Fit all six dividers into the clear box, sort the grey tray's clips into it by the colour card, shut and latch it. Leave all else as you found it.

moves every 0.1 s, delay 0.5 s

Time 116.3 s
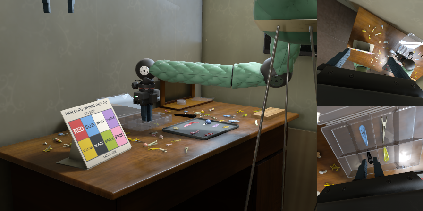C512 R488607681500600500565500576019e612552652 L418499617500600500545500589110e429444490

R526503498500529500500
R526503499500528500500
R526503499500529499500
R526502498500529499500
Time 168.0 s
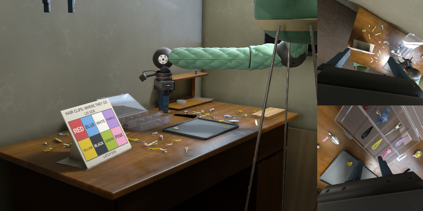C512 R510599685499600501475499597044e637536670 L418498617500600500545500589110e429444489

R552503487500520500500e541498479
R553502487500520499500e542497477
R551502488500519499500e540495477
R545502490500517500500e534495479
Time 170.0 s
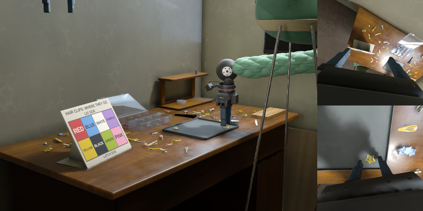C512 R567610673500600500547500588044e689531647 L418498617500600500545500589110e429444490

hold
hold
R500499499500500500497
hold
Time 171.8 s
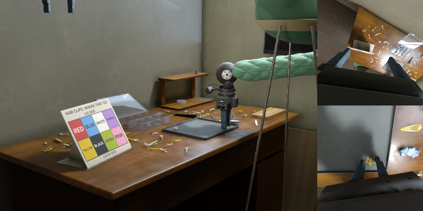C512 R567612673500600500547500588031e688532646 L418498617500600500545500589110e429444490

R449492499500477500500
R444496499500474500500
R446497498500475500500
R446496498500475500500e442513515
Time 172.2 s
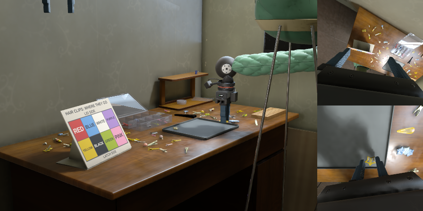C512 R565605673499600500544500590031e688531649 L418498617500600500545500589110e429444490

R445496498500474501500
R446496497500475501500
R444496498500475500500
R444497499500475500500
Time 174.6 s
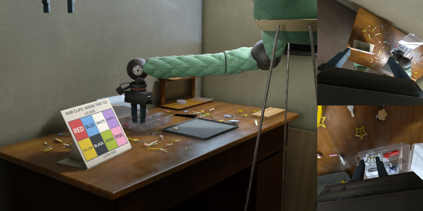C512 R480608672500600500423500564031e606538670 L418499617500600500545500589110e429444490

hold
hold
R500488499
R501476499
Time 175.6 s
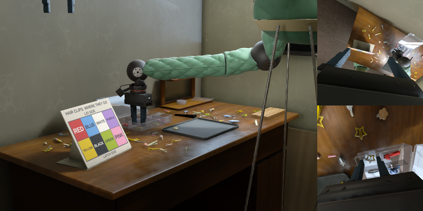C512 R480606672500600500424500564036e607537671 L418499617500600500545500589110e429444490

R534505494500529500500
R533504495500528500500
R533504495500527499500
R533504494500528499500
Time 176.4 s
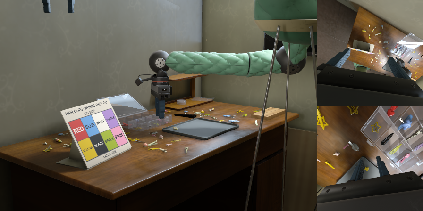C512 R504600668500600500481500598036e633543663 L418498616500600500545500589110e429444490

R504505499500502500500
hold
hold
hold
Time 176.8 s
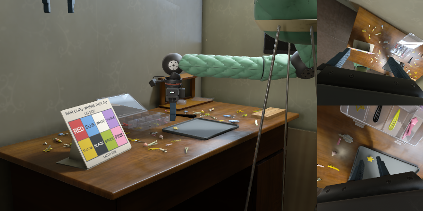C512 R515602667500600500512500599036e642546658 L418498616500600500545500589110e429444490

R500504498
R500509498
R500512498e491506493
R500512499
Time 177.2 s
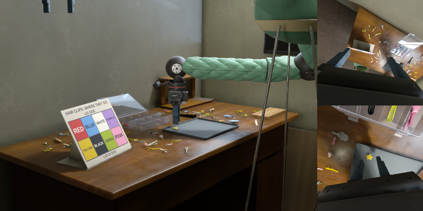C512 R517605667500600500518500598036e644547656 L418499617500600500545500589110e429444490

R500509499
R500504499
R500501499
hold
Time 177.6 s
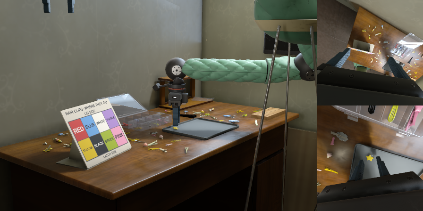C512 R517608667500600500518500598036e643548655 L418498617500600500545500589110e429444490

hold
R500498499500500500497
hold
R500498499500500500496
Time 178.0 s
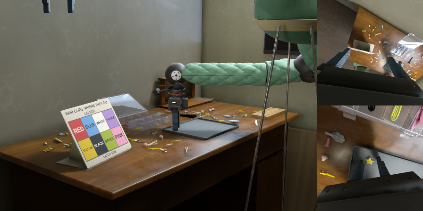C512 R517612667500600500518500598036e643548653 L418499617500600500545500589110e429444490

R501499499500500500497
hold
R501498498500500500497
hold
R500498499500500500497
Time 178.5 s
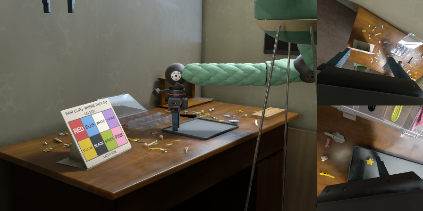C512 R517612667500600500518500598032e643548653 L418498617500600500545500589110e429444490

hold
R500499499501500500497
hold
R501498499500500500497
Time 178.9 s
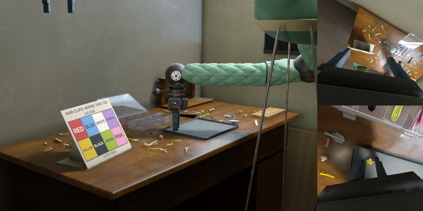C512 R517612667500600500517500598027e643548653 L418498617500600500545500589110e429444490

hold
hold
hold
hold
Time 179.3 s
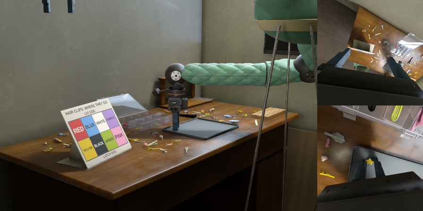C512 R517612667500600500517500598022e643548653 L418498617500600500545500589110e429444490

R500488498
R499477499500499500500
R490471501500494500500
R480472501500488500500
R470480503500481500500
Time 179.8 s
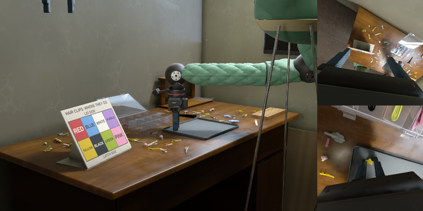C512 R517612667500600500517500598021e643548653 L418498617500600500545500589110e429444490

R463490505500475500500
R460496505500472500500
R461496504500472500500
R461495504500471500500
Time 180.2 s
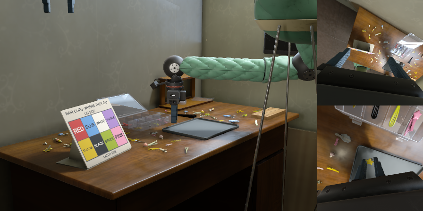C512 R512602667500600500509500600021e639546658 L418498616500600500545500589110e429444490

R464495504500473500500
R469496503500477501500
R475499502500482501500
R484505501501489500500
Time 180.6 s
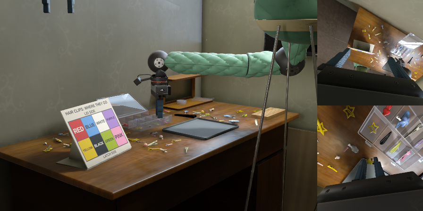C512 R496600670500600500469500595021e623542666 L418499617500600500545500589110e429444490

R492508500
R497506499500499501500
hold
hold
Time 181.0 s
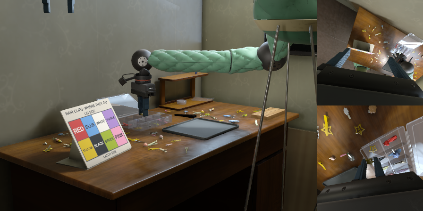C512 R482599671500600500439500579021e609538670 L418499617500600500545500589110e429444490

hold
R500505499
R500513499
R501517498
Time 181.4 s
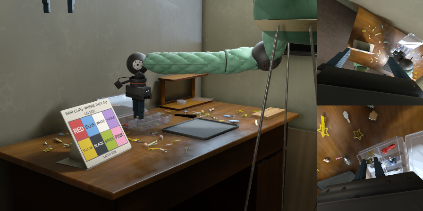C512 R480602672500600500436500576021e607539669 L418498617500600500545500589110e429444490

R501516499
R501512500
R501507499500500500505
R500502499
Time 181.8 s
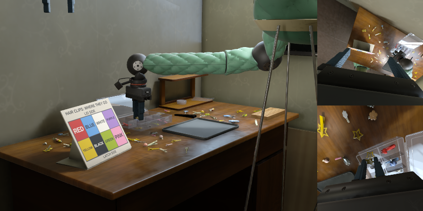C512 R480605672500600500436500576021e607539668 L418498616500600500545500589110e429444490

hold
R500498499
hold
hold
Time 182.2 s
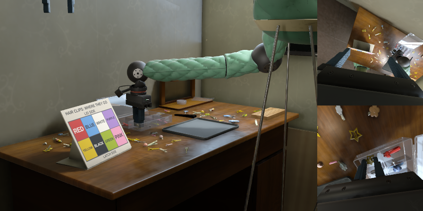C512 R480611672500600500436500577021e606540667 L418499617500600500545500589110e429444490

R501489499 L506507503500501500460
R501479499 L512516508500501500460
R501468501 L518526514500501500460
R501461505499502500500 L522532519500502500460
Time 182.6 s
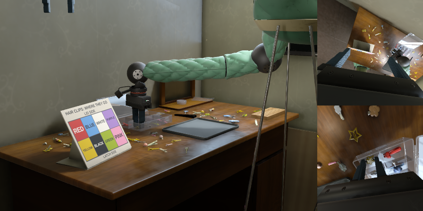C512 R480611672500600500436500577026e606541667 L418498617500600500545500589110e429444490

R502461517494510504500 L526537521500503500460
R504466529487517508500 L527539522501503500460
R505470538483522509500e511501500 L528540522501502500470
R505472542482524510500e508503497 L528541522500502500500
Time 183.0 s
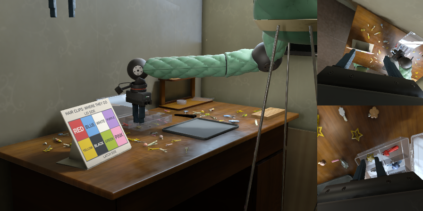C512 R480606672500600500436500576026e607540668 L421503619500600500546500589072e429446492

R504477541483523510500e505504496 L526539522500503501500
R505481544484523510500 L527539522501503500500
R504489546484523510500 L527540521501503500500
R505496548483523510540 L528541522
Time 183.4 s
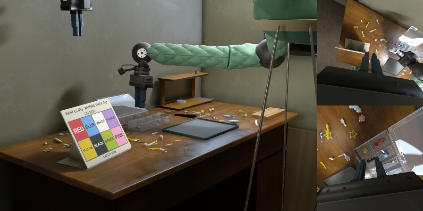C512 R481591681491599488450506586026e611537672 L432520629500600500550500587000e432454501

R505505547483523510540 L527539523500502500500
R504510546484523510540 L527539522500503500500
R502513540486521509540 L527540522501503500500
R499514533488518507519 L527540522501503501500
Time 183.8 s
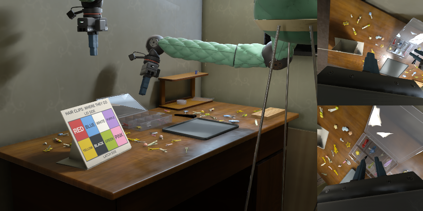C512 R483582701470590470480525595026e617538671 L444538639500600500553500585000e436464512

R494515519493511505500 L527540521500503501500
R489516507497505502500 L528540523501503500500
R486515497 L528540523501503500500
R486512492 L527539522
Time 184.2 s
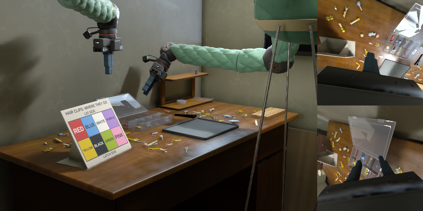C512 R484585722446575463506547588060e618541667 L455556650500600499556500583000e443474524

R490508492 L527539522500502500500
R494503494 L528539522500503500500
R497501496 L525534520501503501500
L520529516501502501500
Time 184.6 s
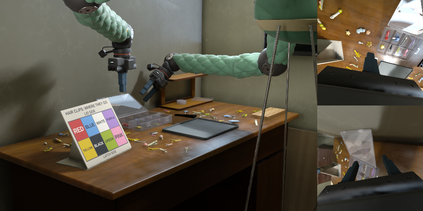C512 R480593729437568464515557581069e610543664 L468577662500600500560500580000e456486540

L514523510
L508515506501501500500
L503506501
hold
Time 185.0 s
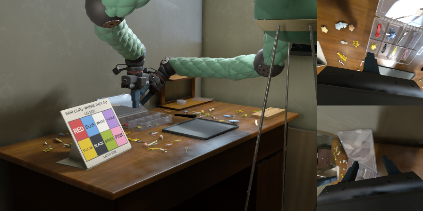C512 R477596727437569464515556581069e608544663 L478592670500600499563500578000e467493550

hold
hold
hold
hold
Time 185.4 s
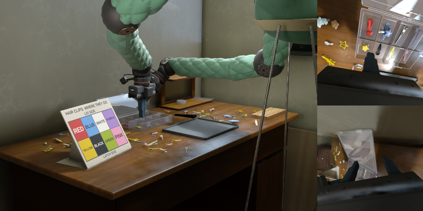C512 R477596727437569464515556581069e607544663 L484602675500600500564500577000e477499556

hold
L501496497
hold
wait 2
R497502497 L501502500
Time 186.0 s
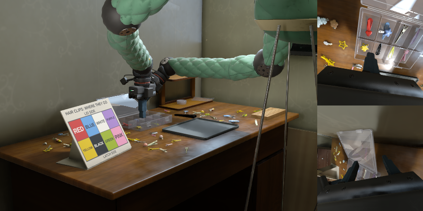C512 R477596727437569464515556581069e607544663 L483602675500600500564500577000e477499556

R493505495 L500506501
R490504491500500501500 L500508501
R491500490501500501495 L499506499
R497495492504495502500 L500504498
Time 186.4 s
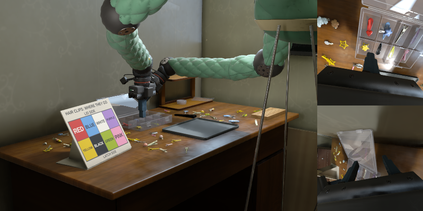C512 R477596727437569464515556581069e607544663 L483601675500600500564500577000e476499556

R504491496508490504491 L501503498
R508489499510487506500
R508489500510486506495
R507488500510487506500
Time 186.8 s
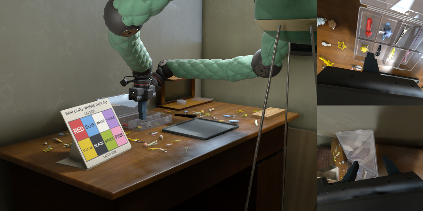C512 R474598725436568464515556581069e605545662 L483604675500600500564500577000e478500557

R506489498511487506493
R507490498511487506500 L501502498
R508489498510487506494
R509489498510488506500
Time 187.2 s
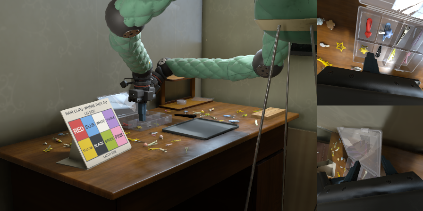C512 R475596723437568463499547588055e607544663 L483605675500600500564500577000e479500558

R509489497510488506495
R510490497511487507500
R511490496511487507497 L501501498501500499500
R513490494510488507500 L504495498504500496500
